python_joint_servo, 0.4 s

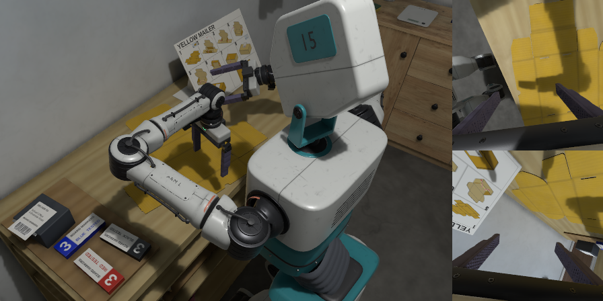R joints 46 68 -45 114 75 -29 -14, 591 -209 210, 75 57 -34, -65 70 -27, 128. L joints 103 16 -93 103 99 -87 -9, 395 6 134, 5 -1 -100, 99 -11 5, 128. Torso joints 289. Base. Camera -229 599 1025, 49 -52 -70, -73 -69 0
right.servo_j([0.806, 1.192, -0.781, 1.986, 1.309, -0.507, -0.246])
right.gripper.move(0.128)
left.servo_j([1.799, 0.276, -1.627, 1.804, 1.735, -1.519, -0.159])
left.gripper.move(0.128)
torso.move(0.289)
base.move(0.000, 0.000, 0.000)

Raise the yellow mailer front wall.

right.servo_j([1.124, 1.058, -1.087, 1.839, 1.551, -0.803, 0.137])
left.servo_j([1.799, 0.277, -1.626, 1.804, 1.735, -1.518, -0.160])
